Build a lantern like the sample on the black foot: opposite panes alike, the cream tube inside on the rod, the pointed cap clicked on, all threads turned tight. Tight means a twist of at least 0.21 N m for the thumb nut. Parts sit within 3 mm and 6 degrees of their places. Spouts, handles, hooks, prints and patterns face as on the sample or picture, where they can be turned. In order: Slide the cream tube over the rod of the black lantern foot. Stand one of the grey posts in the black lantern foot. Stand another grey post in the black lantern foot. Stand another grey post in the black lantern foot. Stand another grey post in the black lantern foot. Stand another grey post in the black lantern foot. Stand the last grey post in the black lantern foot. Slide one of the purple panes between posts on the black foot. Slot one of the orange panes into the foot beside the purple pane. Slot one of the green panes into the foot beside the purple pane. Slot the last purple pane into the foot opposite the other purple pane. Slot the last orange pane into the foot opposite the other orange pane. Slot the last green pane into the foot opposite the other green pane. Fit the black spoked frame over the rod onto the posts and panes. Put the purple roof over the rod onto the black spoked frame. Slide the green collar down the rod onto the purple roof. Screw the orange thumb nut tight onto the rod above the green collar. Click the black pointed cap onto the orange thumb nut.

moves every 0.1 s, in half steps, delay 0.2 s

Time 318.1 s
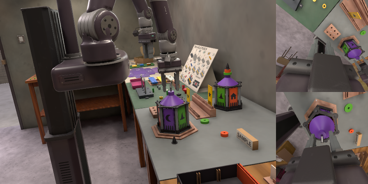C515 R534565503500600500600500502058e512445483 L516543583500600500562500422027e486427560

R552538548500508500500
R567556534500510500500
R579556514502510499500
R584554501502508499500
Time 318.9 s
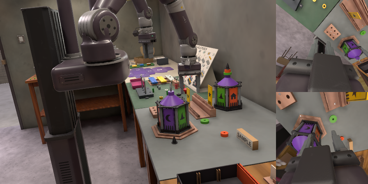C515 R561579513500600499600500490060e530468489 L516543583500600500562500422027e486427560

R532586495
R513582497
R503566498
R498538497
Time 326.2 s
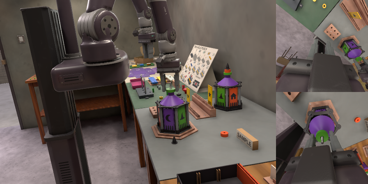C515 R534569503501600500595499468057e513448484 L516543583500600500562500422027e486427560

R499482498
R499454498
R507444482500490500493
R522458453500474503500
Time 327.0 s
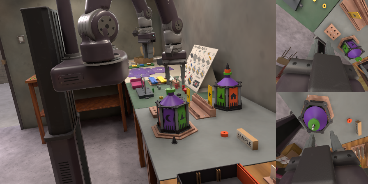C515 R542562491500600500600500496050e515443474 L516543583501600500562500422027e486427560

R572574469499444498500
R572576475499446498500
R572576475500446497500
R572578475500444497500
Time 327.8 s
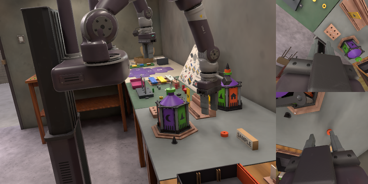C515 R572593479499600500571501570050e541474469 L516543583501600500562500422027e486427560

R542544485500468497500
R519522492500484497500
hold
hold
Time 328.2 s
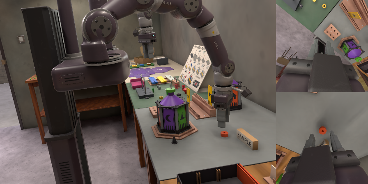C515 R581602476499600499553501585050e546486467 L516543583500600500562500422027e486427560

hold
hold
R499520498
R499542498
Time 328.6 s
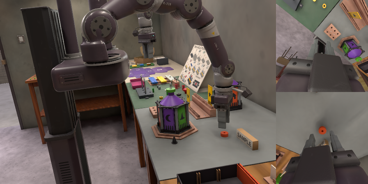C515 R581602476500600499553500585050e546486467 L516543583500600500562500422027e486427560

R499552498
R500546500
R497528500502500499500
R497508500
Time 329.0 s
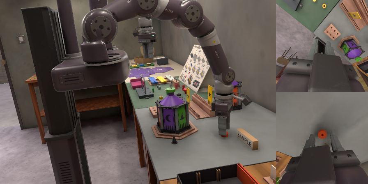C515 R582612476500600499553501585050e547496467 L516543583500600500562500422027e486427560

hold
hold
R499498498500500500468
hold
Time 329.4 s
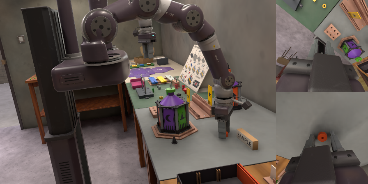C515 R582613476500600500553500585050e547497467 L516543583500600500562500422027e486427560

hold
hold
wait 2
R494472502500496500500
R487444510500490500500
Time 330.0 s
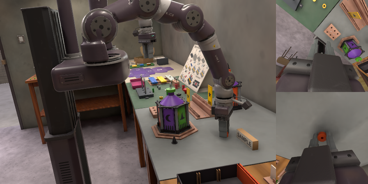C515 R582613476500600500553500585028e547497467 L516543583500600500562500422027e486427560

R472428522500478500500
R459424535500468500500
R452424540501462502500
R451426541500462503500
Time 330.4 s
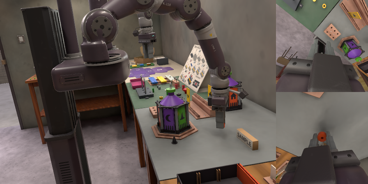C515 R577600480502600500540499592028e543482470 L516543583500600500562500422027e486427560

R451426541500462503500
R451424541500462503500
R451424541501460502500
R449426539501462502500
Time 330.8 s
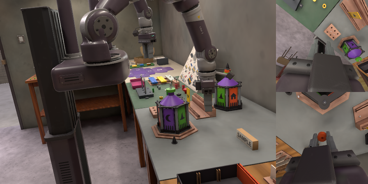C515 R567584489501600500513500599028e535466475 L516543583500600500562500422027e486427560

R449426539500462503500
R451428538498460501500
R449434532501460502500
R442442527501462502500
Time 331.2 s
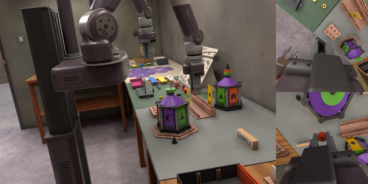C515 R556569498501600500485501599028e524453479 L516543583500600500562500422027e486427560

R429448520500464503500
R420456514500464503500
R422474507501468502500
R434494500500476500500
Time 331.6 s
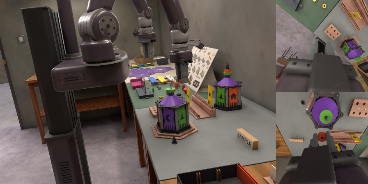C515 R542558503501600500458500591028e513443479 L516543583500600500562500422027e486427560

R462502497498486501500
hold
R499498498501500502500
R500498497
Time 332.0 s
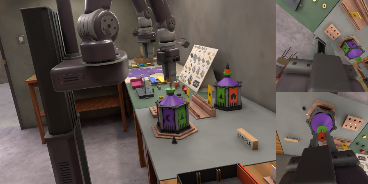C515 R534558503501600499448501585028e508440480 L516543583500600500562500422027e486427560

hold
hold
R498502497
R498504497
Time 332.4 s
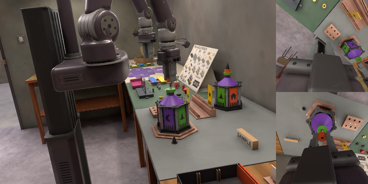C515 R534558503500600500448500586028e508440479 L516543583500600500562500422027e486427560

R499508498
R499510498
R499510498
R499510498
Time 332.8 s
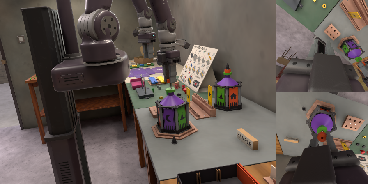C515 R534559503500600500448500586028e509441480 L516543583500600500562500422027e486427560

R499510498
R499510498
R498510497
R498510497
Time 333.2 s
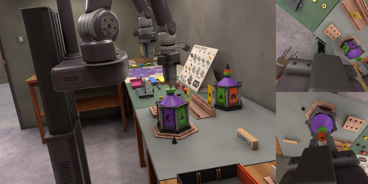C515 R534562503500600500448500586027e510443481 L516543583500600500562500422027e486427560

R498510497
R499510498
R499510498
hold
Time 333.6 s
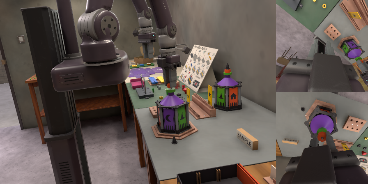C515 R534564503500600500448500586027e511445482 L516543583500600500562500422027e486427560

R499502498
hold
hold
R499502498500546500500
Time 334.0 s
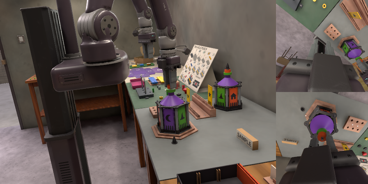C515 R534565503500600500448500586027e511445482 L516543583500600500562500422027e486427560

R499500498500592500500
R499500498500612500500
R499500498500614500500
R499500498500612500500
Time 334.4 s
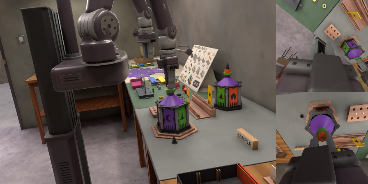C515 R534565503500600500499500600027e511445482 L516543583500600500562500422027e486427560

R499500498500614500500
R498500497500614500500
R498500497500612500500
R498500497500612500500
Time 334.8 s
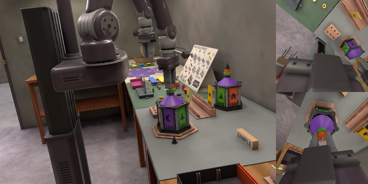C515 R534565503500600501574499567027e511445482 L516543583500600500562500422027e486427560

R498500497498612501500
R498500497498612501500
R498500497500612500500
R498500497498614501500
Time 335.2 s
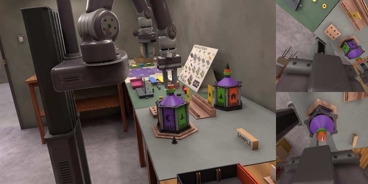C515 R534565503500600500600500491027e511445482 L516543583500600500562500422027e486427560

R498500497498612501500
R498500497500612500500
R498500497500614500500
R496500498500614500500
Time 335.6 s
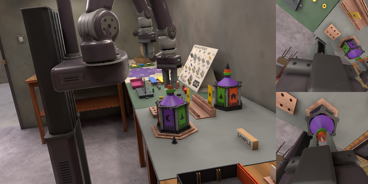C515 R534565503501600500560500420027e511445482 L516543583500600500562500422027e486427560

R496500498500612500500
R498500497500612500500
R498500497501612502500
R498500497500612500500
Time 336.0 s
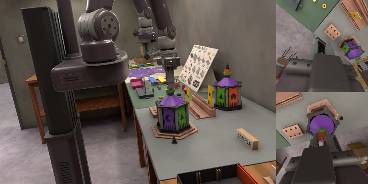C515 R534565503501600500480500402027e511445483 L516543583500600500562500422027e486427560

R499500498500612500500
R497500500501612502500
R497500500500612500500
R499500498500612500500
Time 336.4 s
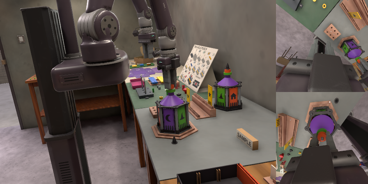C515 R534565503501600500414501449027e511445483 L516543583500600500562500422027e486427560

R499500498500612500500
R499500498500614500500
R499500498500604500513
R499500498500568500500
